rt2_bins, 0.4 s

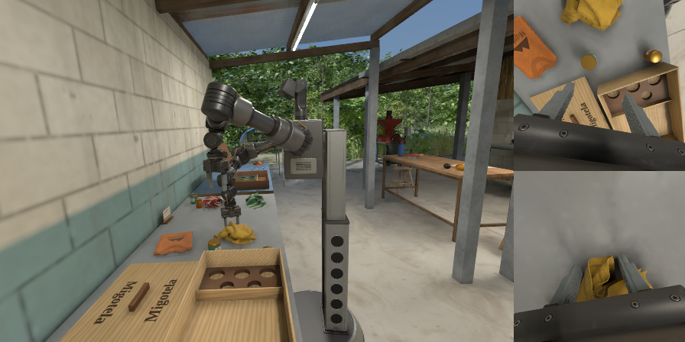R 456 5 17, -1 0 -100, -91 -42 1, 57. L 421 294 338, 1 -1 -100, -90 45 -1, 75. Base. Camera 69 1284 602, 17 -97 -19, -99 -16 -5

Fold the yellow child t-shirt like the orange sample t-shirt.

0 128 127 123 128 128 128 124 128 128 128 128 128 128 81 128 128 128
